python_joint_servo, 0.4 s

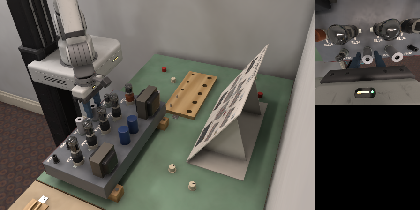R joints 46 20 133 1 26 -46, 321 -268 131, 1 0 -100, -1 -100 0, 40. Torso joints 534. Base. Camera 902 -896 795, -36 69 -62, 90 42 -6
arm.servo_j([0.804, 0.346, 2.327, 0.019, 0.459, -0.809])
arm.gripper.move(0.040)
torso.move(0.534)
base.move(0.000, 0.000, 0.000)

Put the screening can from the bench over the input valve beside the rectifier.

arm.servo_j([0.792, 0.247, 2.313, 0.015, 0.572, -0.792])
